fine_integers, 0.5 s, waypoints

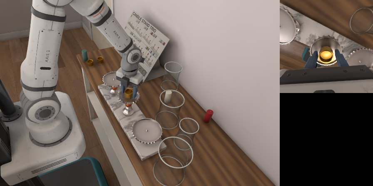R 426 42 168, 0 0 -100, 56 -83 0, 50. Base. Camera 117 -595 865, 36 62 -70, 89 -45 6
42579,4200,16760,30023,9204,-29,5050,0,0,0

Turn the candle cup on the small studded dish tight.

42578,4195,16801,20941,23458,44,5050,-1,1,0
